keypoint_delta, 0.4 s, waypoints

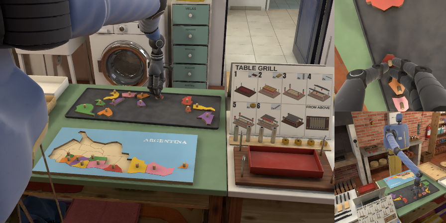R -64 833 1628, -2 100 -3, -43 -4 -90, 2, tips 0 -14 176, 15 13 179, -15 8 177. Base. Camera 1670, -1 50 86, 100 2 0

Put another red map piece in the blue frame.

R497471495497499497501499505t500503499i500495498m500500500 B500500500
